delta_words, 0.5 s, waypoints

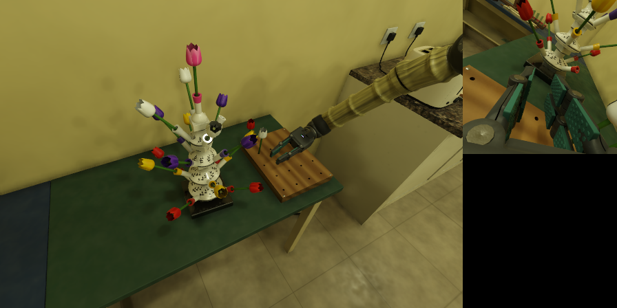R 197 630 597, -81 24 -54, -59 -25 77, 26. Base. Camera 706, 2 72 69, 100 -3 0

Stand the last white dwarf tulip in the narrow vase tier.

R right 8 down 4 away 90 tipnear 6 cw 9 tipright 13 B500500500
